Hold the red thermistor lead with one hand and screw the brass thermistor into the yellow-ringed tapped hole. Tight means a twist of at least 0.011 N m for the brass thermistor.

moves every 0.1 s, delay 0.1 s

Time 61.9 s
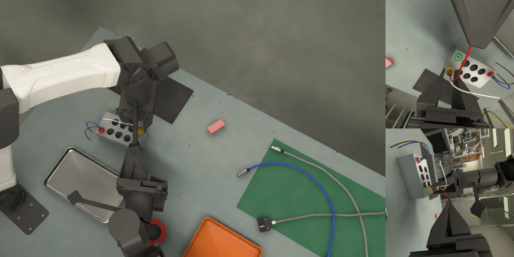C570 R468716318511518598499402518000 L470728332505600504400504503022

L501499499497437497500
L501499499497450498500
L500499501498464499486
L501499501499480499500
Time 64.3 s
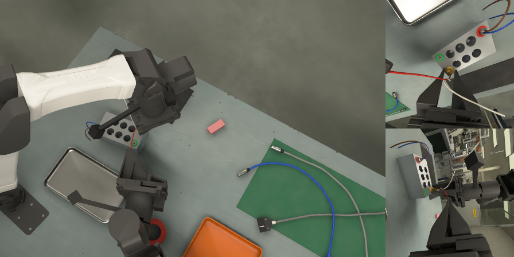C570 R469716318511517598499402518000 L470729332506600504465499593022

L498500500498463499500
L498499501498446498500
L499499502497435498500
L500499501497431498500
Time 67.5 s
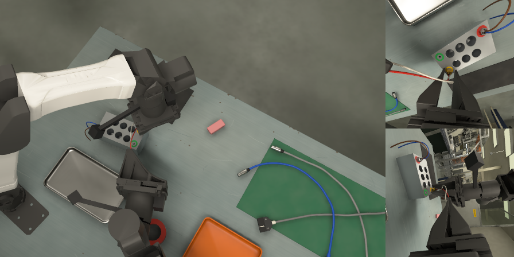C570 R469716318511517598499402518000 L470729332506600504465499594022

L498500500498463500500
L498500502498446499500
L500500502498435498500
L500499501497430497500
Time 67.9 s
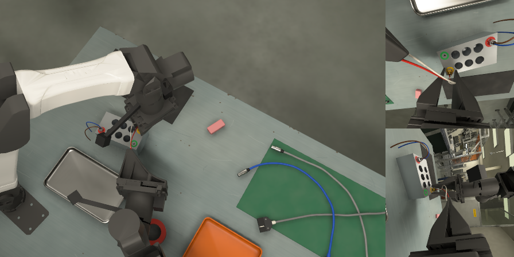C570 R469716318511517598499402518000 L470729332505600504435500576022

L500498500497429497500
L500497501497428497500
L501498500496428497500
L501498500497431497500
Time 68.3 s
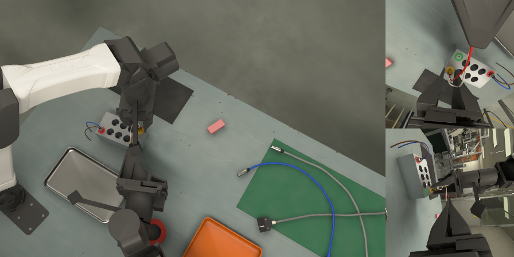C570 R469716318511517598499402518000 L470729332504600504401504514022

L501498499497436497500
L501498500498450498500
L500499501498465498500
L501499501499480499500
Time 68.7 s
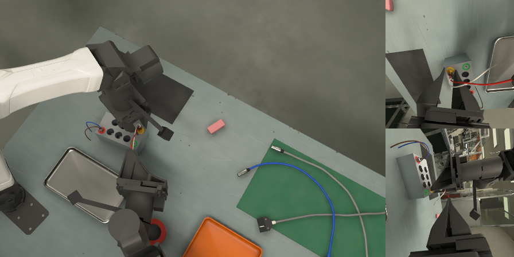C570 R469716318511517598499402518000 L470728331504600504425505434022

hold
hold
hold
hold
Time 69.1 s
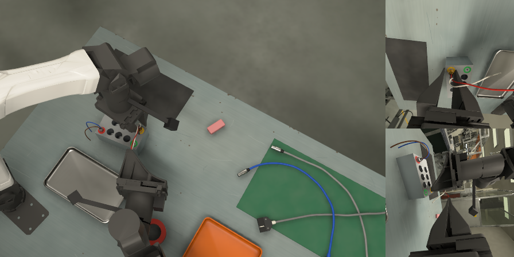C570 R469716318511517598499402518000 L470728332504600504438505422022

L499499498
L499499497500500499486
hold
hold
hold
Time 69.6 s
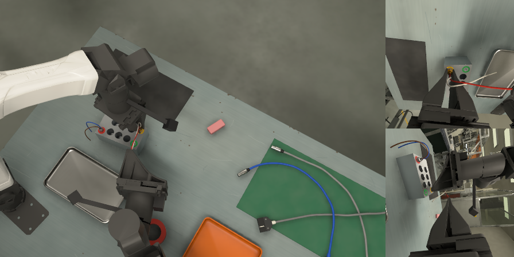C570 R469716318511517598499402518000 L470728331504600503438505422009

L500499500500503500500
L499500500501516501500
L498500500501534502500
L498501499502552503500
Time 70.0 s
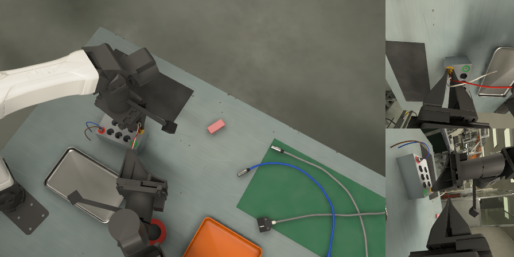C570 R469716318511517598499402518000 L470728332504600504434505425009

R500502500 L499501499502565503500
L498501500502570503500
R501502501 L498501500502572503500
L499501500502572503500
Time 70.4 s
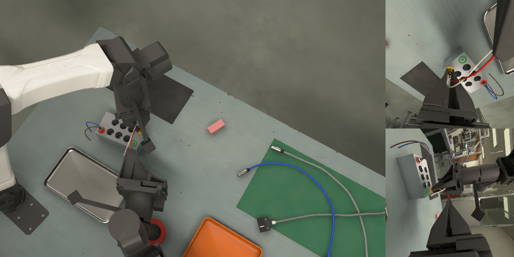C570 R468716318511517598499402517000 L470728331504600504401504484009

L499501500503572503500
L500501500503569502500
L500501500502565502500
R500502501 L500501500502552502500
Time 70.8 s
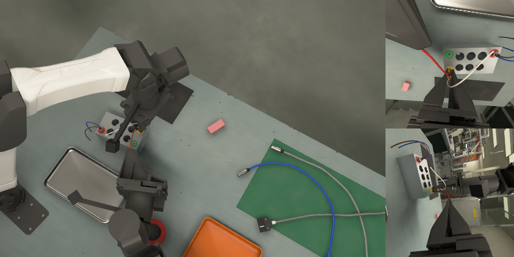C570 R469717318511517598499402518000 L470729331506600504428501570009

L501501501502538502513
L500501500501522501500
L500501500
hold
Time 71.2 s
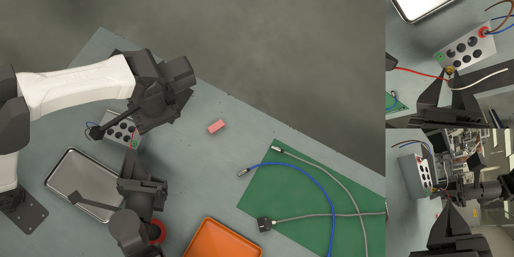C570 R469717318511517598499402518000 L470729332506600504463499593022

R500500500 L499501499500498501500
L498501499499482501500
L497501499498463500500
L498500500498446499500
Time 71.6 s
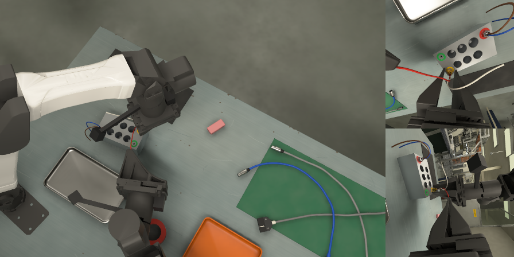C570 R468717318511517598499402518000 L470729332506600504459499591022

L498500502497436498500
L499499501497431497500
L500498501497428497500
L501497500497428497500
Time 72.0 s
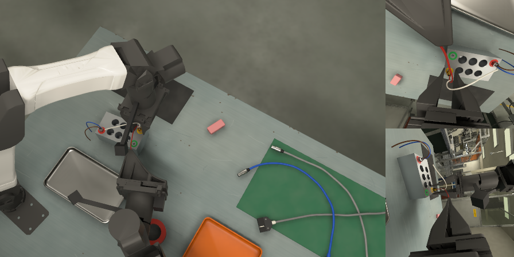C570 R469717318511517598499402518000 L469729332505600504410502544022

L501497500497429497500
L501498499497432498500
L501498499497437498500
L501499500498449498500
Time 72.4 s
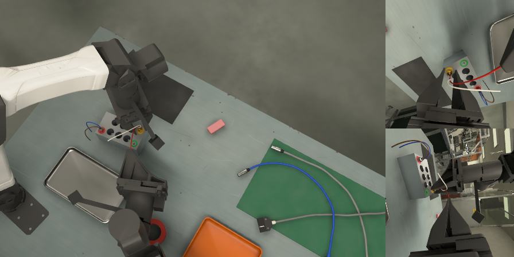C570 R469717318511517598499402518000 L470728331504600504407505463022

L500499501499464498486
L500499501499480499500
L500499500
hold
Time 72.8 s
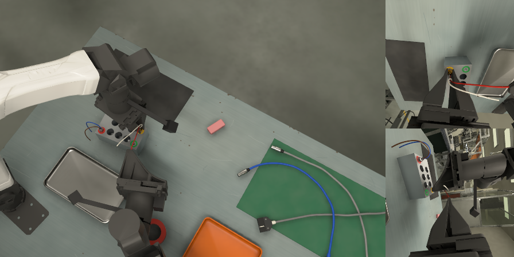C570 R469717318511517598499402518000 L470728331503600503437504423009

L500499500501502499500
L498500501501516500497
L497500501501534502500
L498501500502552503500
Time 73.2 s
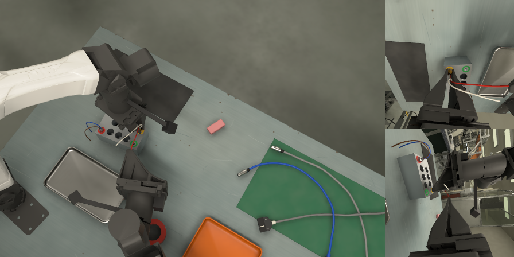C570 R469717318511517598499402518000 L470728332504600504430505428009

L498501499502564503500
L498500500502570503500
L498500501503571503500
L499500501503571503500
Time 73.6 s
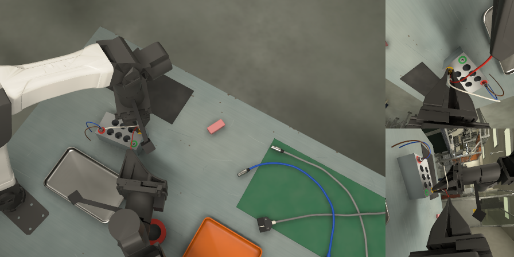C570 R469717318511518598499402518000 L470729331504600504400504495009

L499500500503571502500
L500500500503569502500
L500500501503565502500
L501501501502552502500
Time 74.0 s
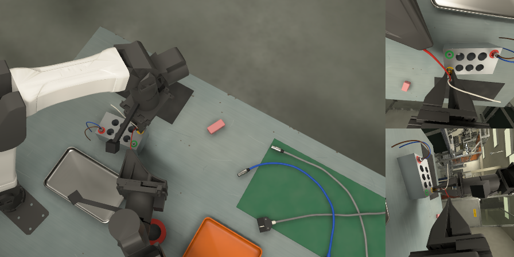C570 R469717318511517598499402518000 L470729331505600504422502562009

L501501501502538502513
L500500501501522501500
L500500500501511501500
hold
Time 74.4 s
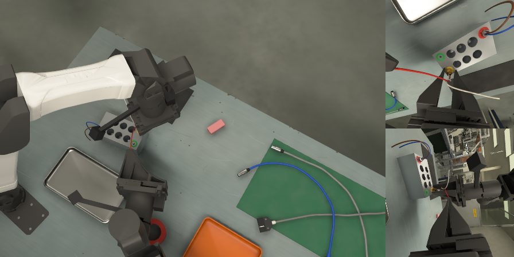C570 R469717318511518598499402518000 L470729332506600504463499593022

L500501500500498501500
L498500501499482500500
L497500501498463500500
L497500502498446499500
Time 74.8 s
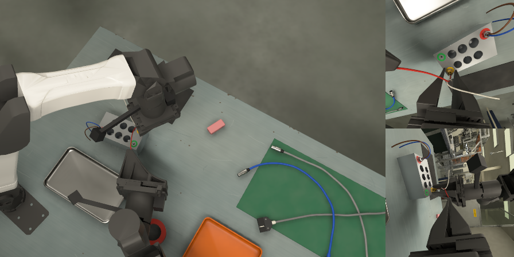C570 R469717318511518598499402518000 L470729332506600504455499589022

L499500502498435498500
L499499500497430497500
L500498500497428497500
L500497500497429497500
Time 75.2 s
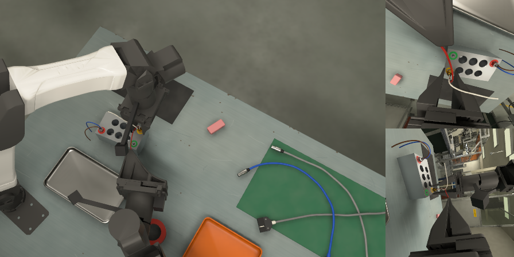C570 R469717318511518598499402518000 L469729332505600504406503534022

L501497500496429497500
L501498499496431497500
L501499498497436498500
L501499499498450498500
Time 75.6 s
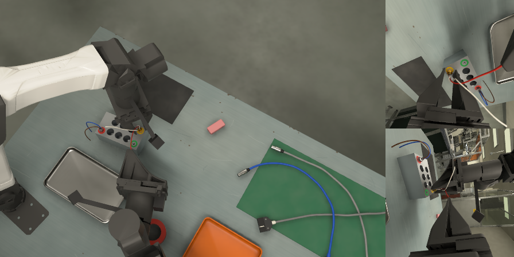C570 R469717318511518598499402518000 L470728331504600504411505454022

L500499500499464499487
L500499500499480499500
hold
L500499500500498500497
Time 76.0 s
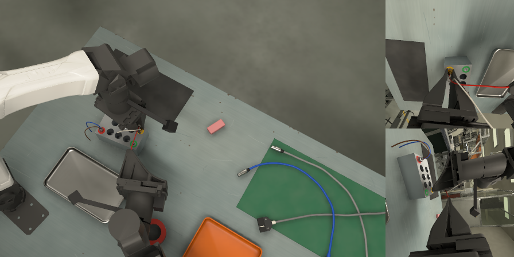C570 R469717318511518598499402518000 L470728331504600503437505422010

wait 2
L501499500501502499500
L499500501501516501500
L498500501501534502500
L498500500502553503500
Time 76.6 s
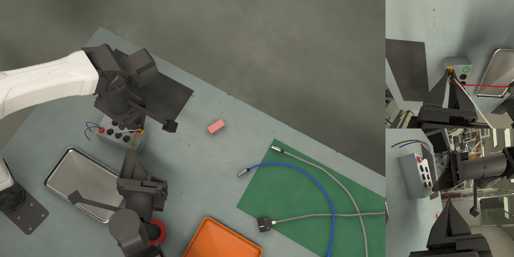C570 R469717318511518598499402518000 L470728331504600504434505425009

L499500499502564503500
R501501501 L498500500502569502500
L499500501503571502500
L499500501503572502500
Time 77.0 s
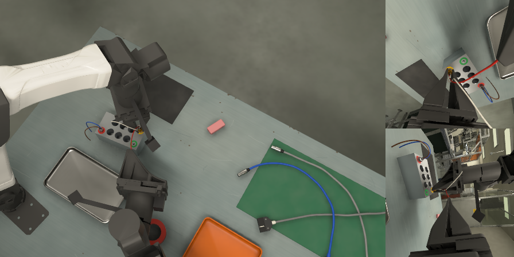C570 R469717318511517598499402518000 L470728331503600504404504473009

L499500501503572503500
L500500500503570503500
L501500500503565502500
L501500501502552502500
